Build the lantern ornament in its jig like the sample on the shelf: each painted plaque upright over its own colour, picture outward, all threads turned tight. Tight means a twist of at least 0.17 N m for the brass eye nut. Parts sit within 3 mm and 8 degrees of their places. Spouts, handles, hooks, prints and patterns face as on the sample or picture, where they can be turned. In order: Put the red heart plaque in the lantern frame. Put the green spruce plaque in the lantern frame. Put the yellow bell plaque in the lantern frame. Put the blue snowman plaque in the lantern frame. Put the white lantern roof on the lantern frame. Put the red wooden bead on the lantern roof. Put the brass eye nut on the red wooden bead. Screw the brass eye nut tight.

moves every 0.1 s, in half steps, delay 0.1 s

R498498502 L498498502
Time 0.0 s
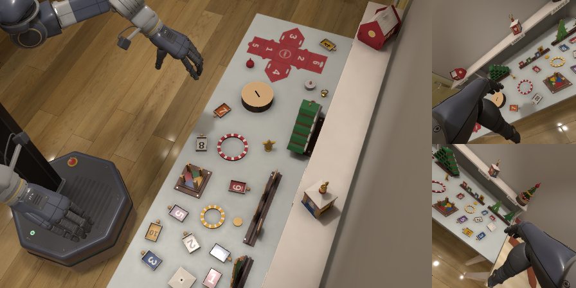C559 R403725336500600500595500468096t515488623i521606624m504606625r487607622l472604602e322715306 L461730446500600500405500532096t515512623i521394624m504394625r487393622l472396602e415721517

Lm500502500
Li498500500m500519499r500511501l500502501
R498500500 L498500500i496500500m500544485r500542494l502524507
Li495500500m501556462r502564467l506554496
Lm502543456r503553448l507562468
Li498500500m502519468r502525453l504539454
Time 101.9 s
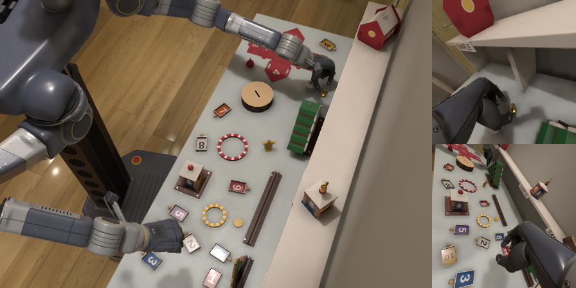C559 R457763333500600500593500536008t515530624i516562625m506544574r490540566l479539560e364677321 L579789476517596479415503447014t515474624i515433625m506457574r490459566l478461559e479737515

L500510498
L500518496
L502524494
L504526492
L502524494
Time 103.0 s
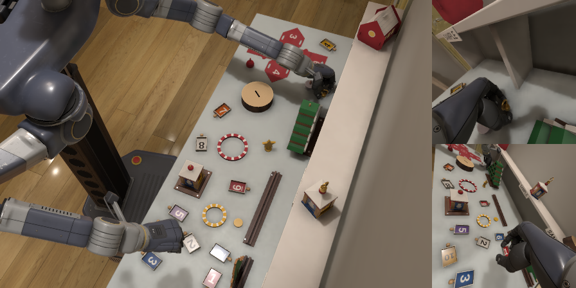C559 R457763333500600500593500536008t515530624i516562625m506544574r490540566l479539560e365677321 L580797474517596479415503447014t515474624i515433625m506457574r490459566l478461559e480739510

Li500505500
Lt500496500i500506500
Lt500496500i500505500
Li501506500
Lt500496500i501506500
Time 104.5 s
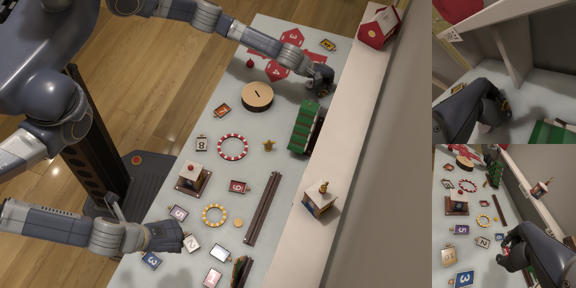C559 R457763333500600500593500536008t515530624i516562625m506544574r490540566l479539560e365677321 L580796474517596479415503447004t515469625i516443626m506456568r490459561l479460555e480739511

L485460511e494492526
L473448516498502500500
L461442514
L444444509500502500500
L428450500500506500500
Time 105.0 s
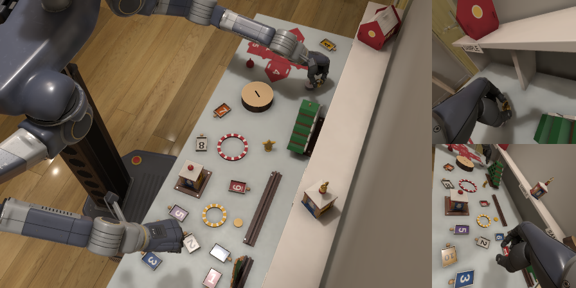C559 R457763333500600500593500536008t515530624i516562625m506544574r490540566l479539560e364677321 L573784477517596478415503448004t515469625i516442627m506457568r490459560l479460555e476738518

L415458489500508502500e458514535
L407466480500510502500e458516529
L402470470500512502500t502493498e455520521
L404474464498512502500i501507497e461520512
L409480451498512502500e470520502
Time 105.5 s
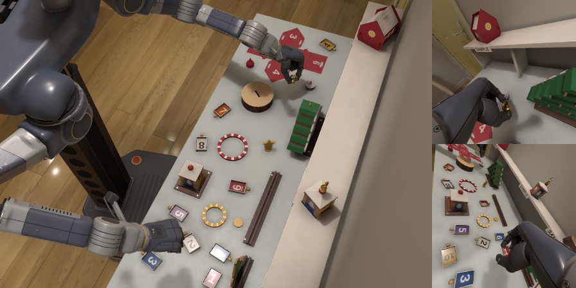C559 R457763333500600500593500536008t515530624i516562625m506544574r490540566l479539560e365677321 L549773472515596477410503456004t515469625i516442627m506457568r490459560l479460555e463743526

L414486441500514502500e482518493
L418490433500514502500e495514484
L421492427500512502500e503514478
L423492425500512502500e510514471
L423492425500512502500e514514467
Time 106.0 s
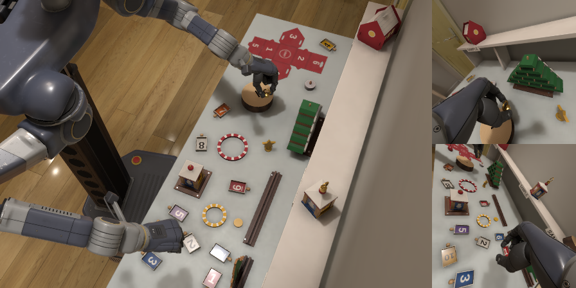C559 R457763333500600500593500536008t515530624i516562625m506544574r490540566l479539560e365677321 L526770453511596475406502466004t516469625i516443626m506457568r490459560l479460555e459748524

L421492425500514500500e518512463
L423492425498514500500e522510459
L423492425498512502500e525508450
L423492427500512502500e526508440
L423492427500512500500e526506434
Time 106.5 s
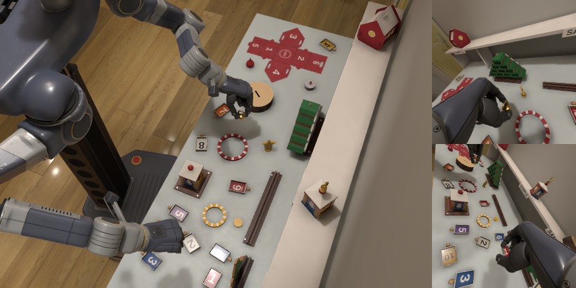C559 R457763333500600500593500536008t515530624i516562625m506544574r490540566l479539560e365677321 L505768432508596473402502478004t516469625i516443626m506457568r490459560l479460555e464751513

L423492427500512500500e526504428
L423492427500512502500e523502422
L423492427498512502500e519500419
L423494427498512500500e515496417
L425496426500514500500e511494415
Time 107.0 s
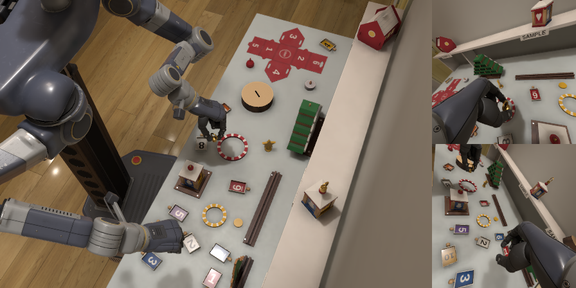C559 R457763333500600500593500536008t515530624i516562625m506544574r490540566l479539560e365677321 L485766411504596473401501489004t516469625i516443626m506457568r490459560l479460555e471752492

L430502434500512500500e503494424
L438508444498510500500e496496438
L458516463498508502500e492500462
L477522479e491504485
L490520493e492504498
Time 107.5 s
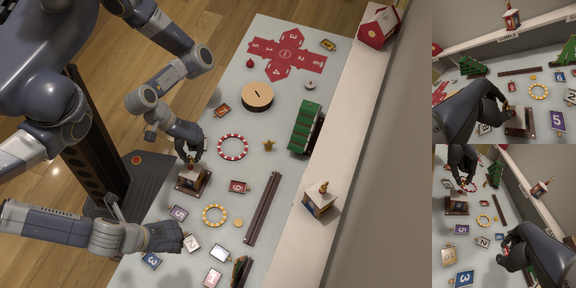C559 R457763333500600500593500536008t515530624i516562625m506544574r490540566l479539560e365677321 L469768395501596472400501498004t516469625i516443626m506457568r490459560l479460555e472751474

L496514498
L498506502
hold
hold
L498500502500502500500
L498500504502504500500
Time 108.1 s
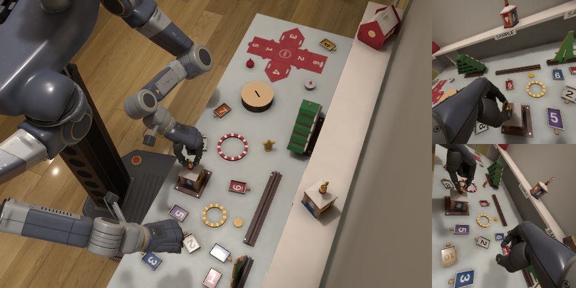C559 R457763333500600500593500536008t515530624i516562625m506544574r490540566l479539560e365677321 L469771394501596472400500498004t516469625i516443626m506457568r490459560l479460555e471752474

L498504504502504502500
L498506502500504502500
L498506502
L498504502i500506498m500499499
L498502502
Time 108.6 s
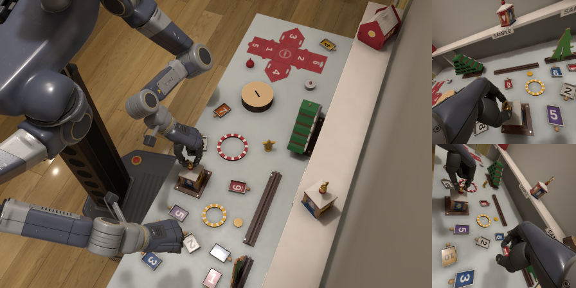C559 R457763333500600500593500536008t515530624i516562625m506544574r490540566l479539560e365677321 L468772394499596473400499501004t516469625i516443626m506457568r490459560l479460555e471752475

hold
hold
L500500502500506500500t500489497i501509498m500500499r500499499l500500499
L500500502500516500500t500491498i501507498
L500500502500530500500
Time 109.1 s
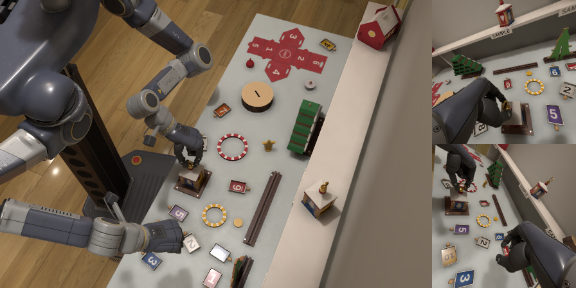C559 R457763333500600500593500536008t515530624i516562625m506544574r490540566l479539560e365677321 L469773394498596473400499503005t516469625i516442626m506456567r490459560l479460554e471752476

L500500502500542500500i501508498r500500499e519490545
L502500502500552500500l500499499
L502500500500558500500t501490497i502510497m500500499r500500499
L502500500500560500500t500488496i502511496m500500498r500499498l500499498e527474556
L502500500500560500500t500487496i502512496m500500497
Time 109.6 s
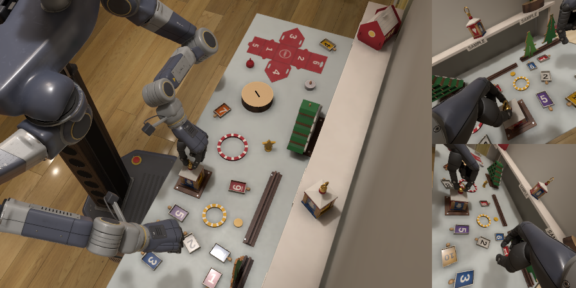C559 R457763333500600500593500536008t515530624i516562625m506544574r490540566l479539560e365677321 L469773394487596477413499548004t516468625i516443626m506456566r490458558l478459553e475750488

L500500498498560500500t500485495i502513495r500499498e533460544
L500500498498560500500i502514495
L500500500500560500500
L500500500500560500500m500499499
L500500498500560500500
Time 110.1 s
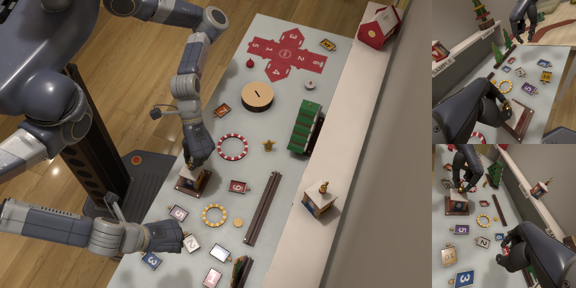C559 R457763333500600500593500536008t515530624i516562625m506544574r490540566l479539560e365677321 L468773394476596488453500588004t516468624i516443626m506455563r490457556l478459551e484738499

L500502498500560502500
L498500498500560502500
L498500498500562500500
L498500498500562500500
L496500498498560500500
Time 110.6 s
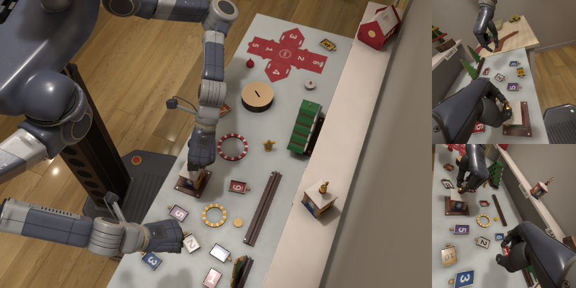C559 R457763333500600500593500536008t515530624i516562625m506544574r490540566l479539560e365677321 L468773393473596503509499600004t516468624i516443626m506454563r490457556l478459551e492728496

L496500500498560500500
L496500500500562500500e508486441
L496500498500562500500
L496500500500560498500
L494500500500560498500
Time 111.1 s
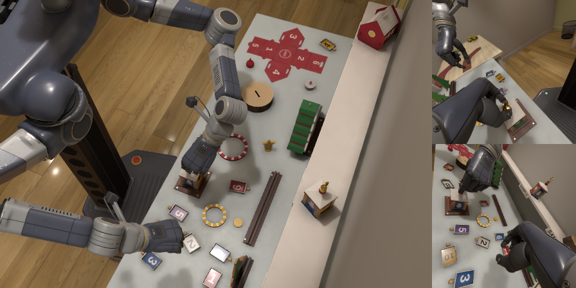C559 R457763333500600500593500536008t515530624i516562625m506544574r490540566l479539560e365677321 L468773393479596517562500579004t516468624i516443626m506454563r490457556l478459551e494725482

L494500500500560500500e496478430
L496500502500556500500
L496500502500548500500
L496500502500534500500
L498500502498520500500
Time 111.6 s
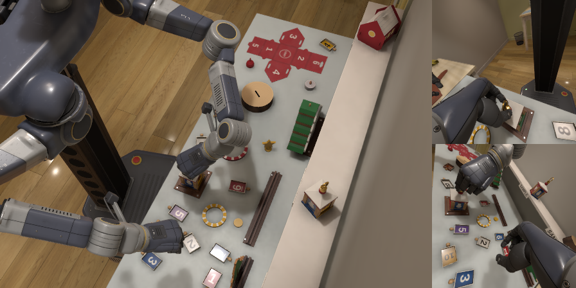C559 R457763333500600500593500536008t515530624i516562625m506544574r490540566l479539560e365677321 L467773393489596525592500539004t516468624i516443626m506454563r490457556l478459551e493720464

L498500502498510500500
Lt499489497i502511496
Lt500496499i501504499
Lt500501500i500499500
Lt500502500i499498500
Lt500503500i499497500
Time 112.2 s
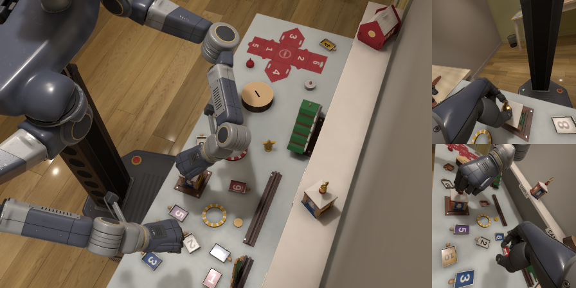C559 R457763333500600500593500536008t515530624i516562625m506544574r490540566l479539560e365677321 L467773393491596525594500533006t516470625i516442626m506454563r490457556l478459551e492720461

Lt500504500i499496500
Lt499510499i499488499m500502504r500501502l500501501
Lt499506500m500503505r500502507l501502505
Lt499502500i500493500m500501505r500502506
Li500498500m500500503r500501503
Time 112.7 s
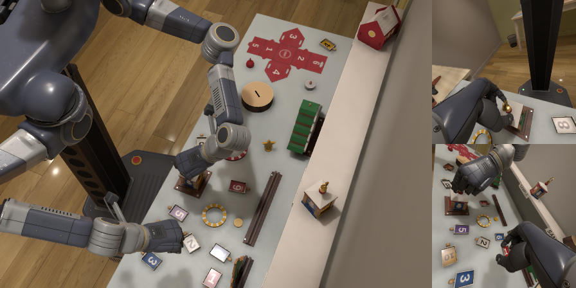C559 R457763333500600500593500536008t515530624i516562625m506544574r490540566l479539560e365677321 L467773393491596525594500533019t515478624i515431625m506457566r490459560l478460554e492720461

Lm500500502r500500502l500500502
Lm500499504r500500502l500500502
Lm500499504r500501503
Lm500499504r500500502l500500502
Lr500500502
Lm500500502
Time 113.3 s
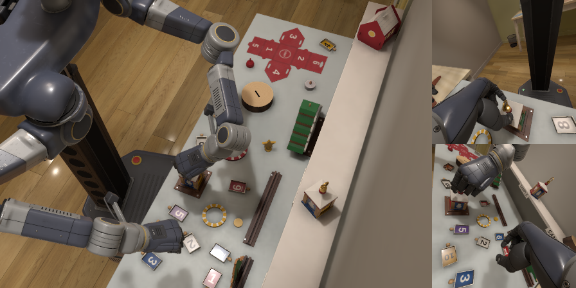C559 R457763333500600500593500536008t515530624i516562625m506544574r490540566l479539560e365677321 L467773393491596525594500533018t515476624i515430625m506456572r490460565l478461559e492720461

hold
L498500504
hold
L500500504
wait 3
L498498502502488500500
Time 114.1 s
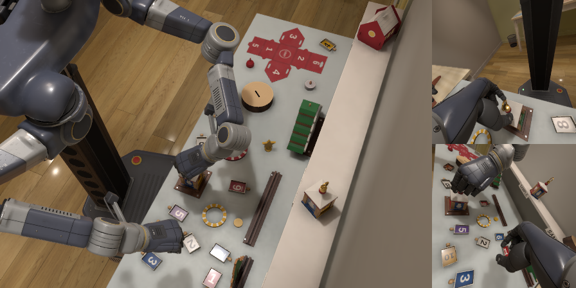C559 R457763333500600500593500536008t515530624i516562625m506544574r490540566l479539560e365677321 L467773393491596525594500533018t515476624i515430625m506456574r490460566l478461559e492720461

L500498502504472500500e507502522
L502498502506450502500
L504498504506430506500
L504498506508416507500e507524588
L506498506509406509500
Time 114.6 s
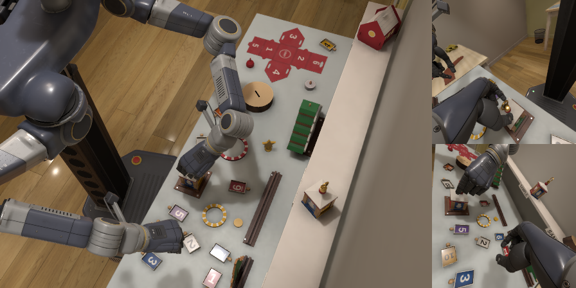C559 R457763333500600500593500536008t515530624i516562625m506544574r490540566l479539560e365677321 L468773393477595523571500570018t515476624i515430625m506456574r490460566l478461559e493723472

L504498508507402512500e492526603
L502498508503404512500e486522601
L502498508501410512500e481516589
L501498510501414512500
L499498510499418512500
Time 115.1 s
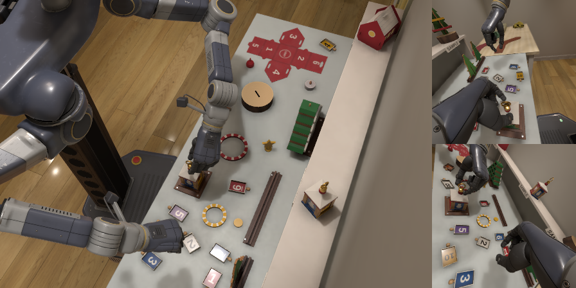C559 R457763333500600500593500536008t515530624i516562625m506544574r490540566l479539560e365677321 L469772394457590496490499600018t515476624i515430625m506456574r490460566l478461559e491729498

L496498508497418510500
L494498508495418510500
L494498508493418508500
L496500508492418506500
L496500508492416504500e380598471
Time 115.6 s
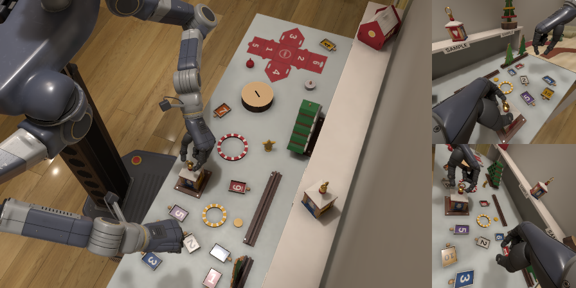C559 R457763333500600500593500536008t515530624i516562625m506544574r490540566l479539560e365677321 L468772395465585459424500565018t515476624i515430625m506456574r490460566l478461559e474745510

L494500508492414504500e389578455
L494500506492422502500t500495500i500505500e403556448
L494502504494442500500
L494504504496456500500t500495500i500505500
L494502504496460500500t500495500i500505500
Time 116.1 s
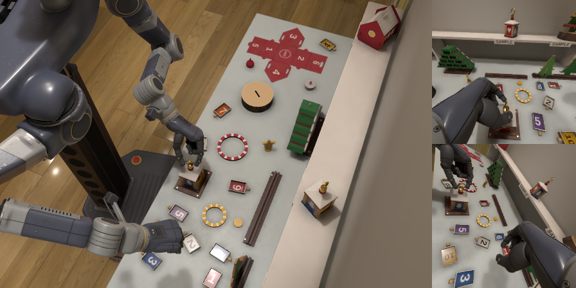C559 R457763333500600500593500536008t515530624i516562625m506544574r490540566l479539560e365677320 L468771395498579439400500503012t515472624i515434626m506456574r490460566l478461559e447763499

L494502504496460500500t500496500i501505500
L492504506496456500500t500496500i501506500e341510448
L490504505496450498500t500498499i500502499e340494440
L492498500494446496500t501492497i501508497m500501499r500500499l501500499e374478434
L494496498494454496500t501484495i502515495m500500497r500500497l501500497
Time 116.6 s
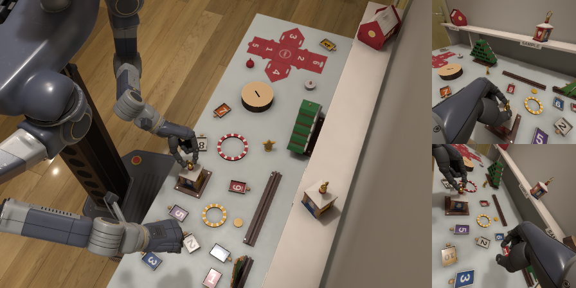C559 R457763333500600500593500536008t515530624i516562625m506544574r490540566l479539560e365677321 L467771395524577441408499461005t515468624i516440625m506456574r490460566l478461559e413767485

L496498500496466496500t501484495i502515495
L498500502498480496500m500500497r500500497
Lt500495499i501504499m500500497r500500497l500500498
L500500504500506500500t500499500i500500501m500500497l500500498
L502500504500518500500t499505502i499493502m500500504r500500504l500500504e536516526
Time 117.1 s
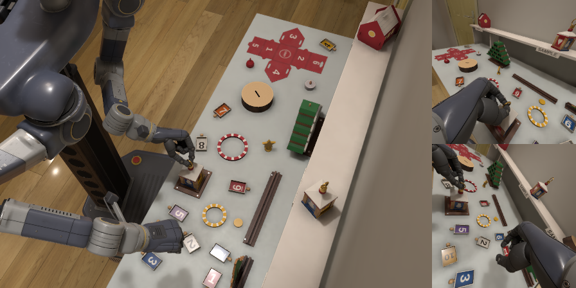C559 R457763333500600500593500536008t515530624i516562625m506544574r490540566l479539560e365677320 L467771395538574445418500442000t516459622i517448623m506456569r491460562l479461555e400762476

L504500504500530500500t500501500i500498500m500501504r499500503l500500503
L506502506500538500500t500494499i500503499m500500499r499499499l500499500e596524558
L506498504498542500500t501491497i501508497m500500497r500500497l501500497
L506496502498546500500t500493498i500506498m500500497r500500497l501500498e662502564
L506498502500552500500t500497499i500503499m500500497r500500497l500499498e652482565
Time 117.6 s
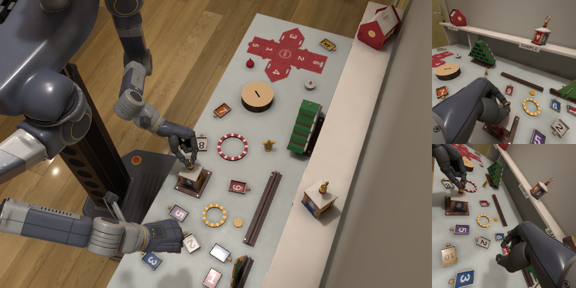C559 R457763333500600500593500536008t515530624i516562625m506544574r490540566l479539560e365677320 L468771395519574435404500471000t516459623i517448623m507456569r490460562l479460556e422768489

L506502506502554502500t500496499l500500498e610470569
L504502504502560502500t499503501i499495502m500500505r500500505l500501504
L506502502502570500500t500498499i500499500m500500505r500500505l500501504
L508502500500576500500t501492497i501505498m500500502r500499501l500500501
L508502498500572502500t501486495i502511495m500500497r500500497
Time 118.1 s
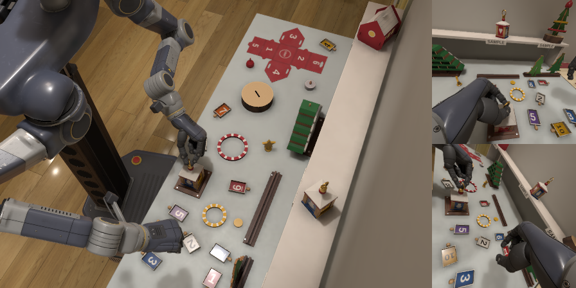C559 R457763333500600500593500536008t515530624i516562625m506544574r490540566l479539560e365677320 L468771395480575437404500529000t516460623i517446624m507456572r490460564l479461558e455758509

L508502498500564502500t501486495i502512495r500500497e614394527
L506500498500558500500m500500497r500500497l501499498
L504500498498542500500m500500497l501499498
L504500498498524500500i502512495m500500497r500500497l501499498
L502500500500516500500m500500497r500499497l500500498
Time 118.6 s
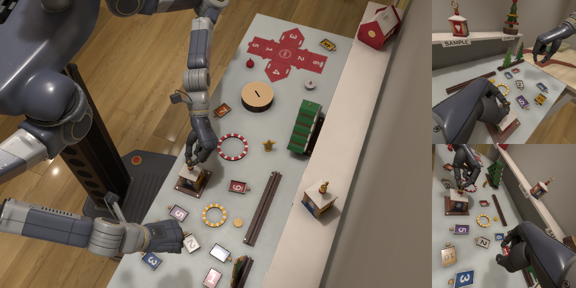C559 R457763333500600500593500536008t515530624i516562625m506544574r490540566l479539560e365677321 L468771395451574454431499572000t516458622i517448623m507456567r490459560l479459554e485729515

L500500500500514500500t499506502i499496502m499500508r500500507l500502506
L500500500500516500500i499498502
L498500500500516500500i499499502
L500500500500516500500i500502501
L498502500500516500500t500499500i500503500e526432462
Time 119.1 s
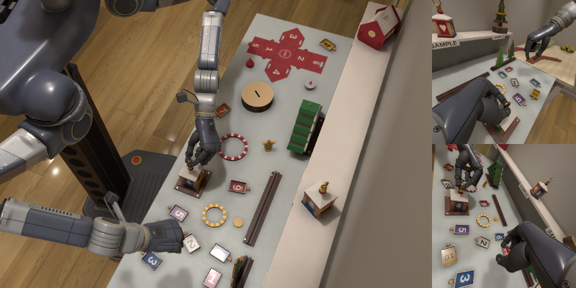C559 R457763333500600500593500536008t515530624i516562625m506544574r490540566l479539560e365677321 L468771395445574462442499582000t515463624i516446625m506456574r490459566l479461560e494712510

L498502500500512500500t501491498i501507498m500500499r500500499l500499499e513464475
Lt502484495i502513494m501500497r500500497l501500497
L496500502500502500500t502480493i503517492
Lm500500497r500500497l501500497
Lm500500497r500500497l501500497
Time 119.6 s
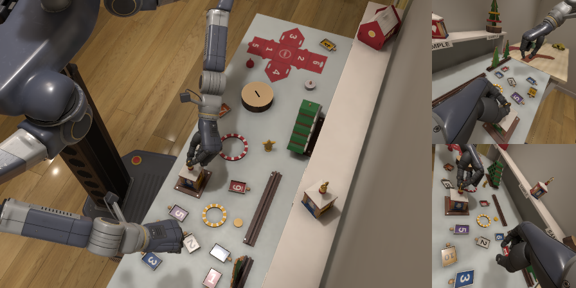C559 R457763333500600500593500536008t515530624i516562625m506544574r490540566l479539560e365677321 L469771394442574466448499586000t515459624i518451624m507456572r490459564l479461557e498702505

L498500502t501488496i500510496m500500497
L500500500500506500500t501490497i499508497m500500497r500500497l500500498
L500500500500514500500t502488496i500510496m500500497r500500497l500500498
L500502498500528498500t502486495i502512495m500500497l500500498
L500502496500544498500t503484493i503514493m500500497r500499497l500499498
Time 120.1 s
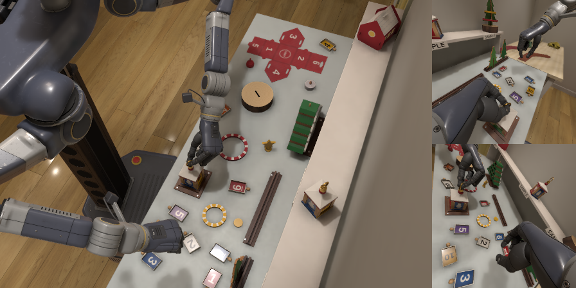C559 R457763333500600500593500536008t515530624i516562625m506544574r490540566l479539560e365677321 L469771394440574471455499589000t514459624i517450625m506456567r491460559l479461554e496708507

L500502494500560500500t503483493i503515493m500500497e491560454
L500502492500570500500m500500497l500499499
L498502492498574500500t503482493m500499498r499499499l500499499
L498502492498576502500e505502387
L496502492498570502500m500499499r499499499l500499499e503486382
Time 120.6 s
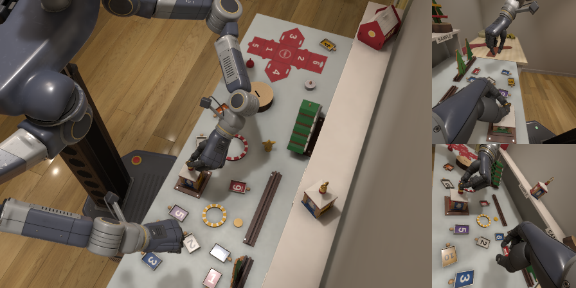C559 R457763333500600500593500536008t515530624i516562625m506544574r490540566l479539560e365677321 L469771393434574509513499599000t514459624i517451624m506456563r490458557l479459552e495722493

L494500494498562500500r500499499l500499499
L496500496500546498500
L496500498500530500500
L496502500500516500500
L498502502
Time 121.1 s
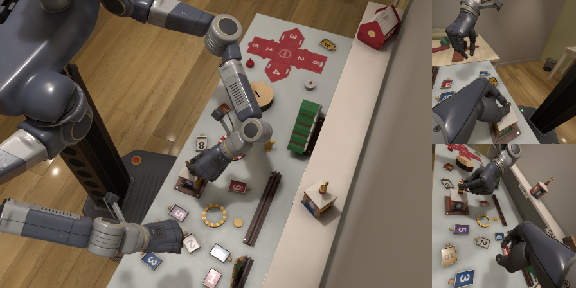C559 R457763333500600500593500536008t515530624i516562625m506544574r490540566l479539560e365677321 L468771393443574536554500584000t514459624i517451624m506455562r490457556l478458551e494719468

L498502504500502498500
hold
hold
Lt502488496i502508497m500500502r500501502l501501503
Lt501498499i500499500m500501507r500502506l500501503
Lt501507500i499490501m500500507r500500505l500502506
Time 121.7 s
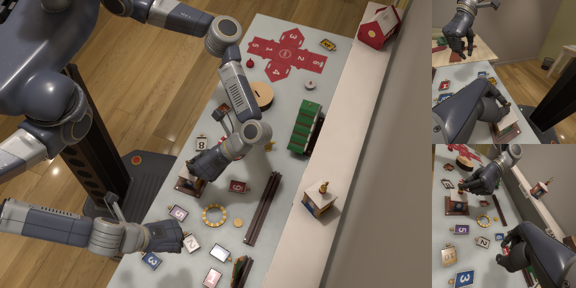C559 R457763333500600500593500536008t515530624i516562625m506544574r490540566l479539560e365677321 L468771393445574537556500583000t514459624i517451624m506455563r490458556l478459551e494718466

L498500502t500515500i497483500m500500506r500501503
Lt500515500i498483500m500500505r500500502l500500503
Lt500512500m500501504r500500502l501500502
Lm500501503r500500503
Lt500502500i500498500l500500502
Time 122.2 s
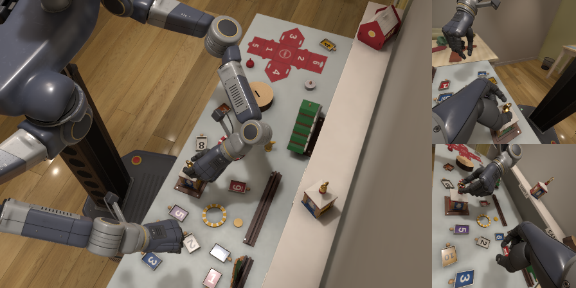C559 R457763333500600500593500536008t515530624i516562625m506544574r490540566l479539560e365677321 L468771393445574537556500583015t515474624i515433625m506456573r490459562l478460557e494718466

L500500504500496500500r500500502l500500501
L500500504500486500500r500500502l500500501
L500500506500468500500
L503500510500444500500r500501501e510516600
L503500514500422500500e506512632
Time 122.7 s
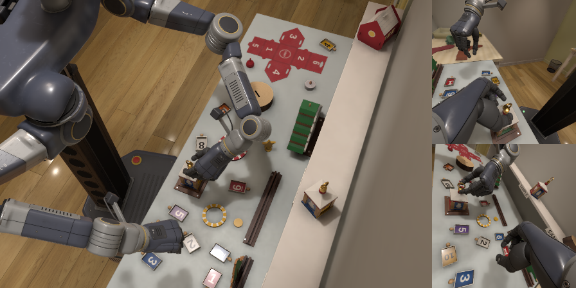C559 R457763333500600500593500536008t515530624i516562625m506544574r490540566l479539560e365677321 L468771393440574530545500589018t515476624i515431625m506456574r490459566l478460559e495720473

L501500516500408498500e495506645
L499498514498412498500e487492623
L496494508496442500500e492484573
L496496502498468502500
L498500500500480500500
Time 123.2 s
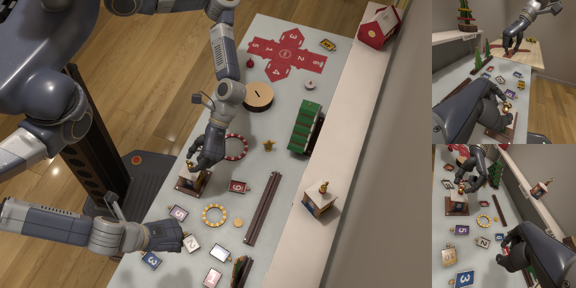C559 R457763333500600500593500536008t515530624i516562625m506544574r490540566l479539560e365677321 L469771394436575484476500597018t515476624i515431625m506456574r490460566l478460559e494719504

L500498502500482500500
L498498506500482500500
L496500506500482500500
L498500504500482500500
L498500504500482498500
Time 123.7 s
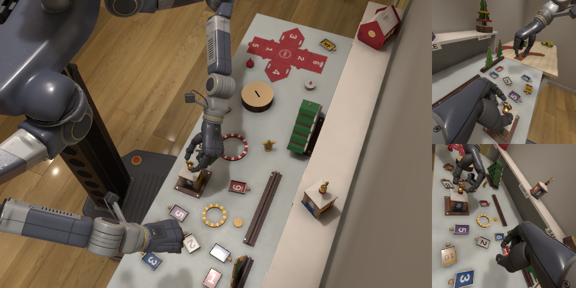C559 R457763333500600500593500536008t515530624i516562625m506544574r490540566l479539560e365677321 L469771394439574472458500591018t515476624i515431625m506456574r490460566l478460559e495713508

L494498504500482500500e513452487
L492498504500484502500e496504506
L494500506500480502500e474564536
L496500506500470500500
L498498506500464498500
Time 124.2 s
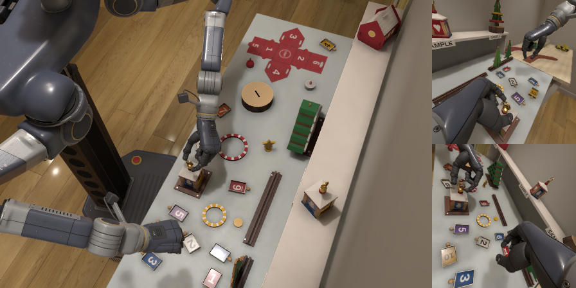C559 R457763333500600501593500536008t515530624i516562625m506544574r490540566l479539560e365677321 L468771394444574462443499582018t515476624i515431625m506456574r490460566l478460559e495711510

L500498504500462498500
L498500504500462498500
L496500504500460498500e414594499
L494502504500450498500
L492502504500438498500
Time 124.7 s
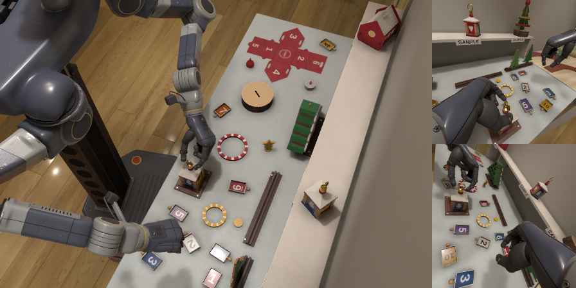C559 R457763333500600500593500536008t515530624i516562625m506544574r490540566l479539560e365677321 L468771395460574446420500560018t515476624i515431625m506456574r490460566l478460559e471744516

L490498505500430498500t500497500i499502500e382582445
L488498503502426500500t500496500i499503500e401560426
L490498501500422500500i500503500e400550406
L490498499500428498500t500497500i500504500e380540407
L488500501502442498500t500497500i500504500e349522421
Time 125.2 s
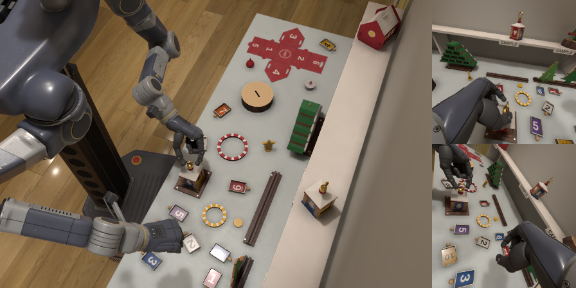C559 R457763333500600500593500536008t515530624i516562625m506544574r490540566l479539560e365677320 L468771395504574433400499493013t515473624i515433625m506456574r490460566l478460559e441765499

L486506503502454500500t500497500e334498432
L490504503502458500500t500497500i500504500
L490502501502462498500t500497500i501504500
L496498498500468498500t500497500i501504500
L498500498500480500500t500497500i501504500
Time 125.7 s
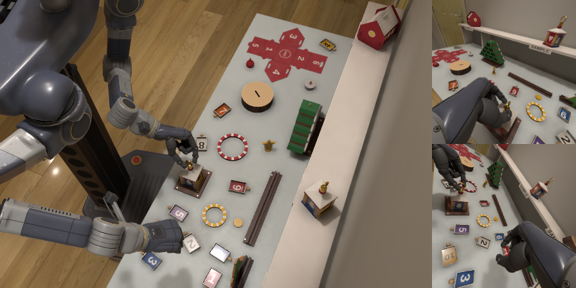C559 R457763333500600500593500536008t515530624i516562625m506544574r490540566l479539560e365677320 L467771395534575443414500449006t515469624i515438625m506456574r490460566l478460559e404764479

Lt500497500i500504500
L500498504498506498500t500497500i500504500
L500498506498518498500t500497500i500504500
L500500504500524500500t500497500i501504500
L502500504500524500500t500501500i501504500
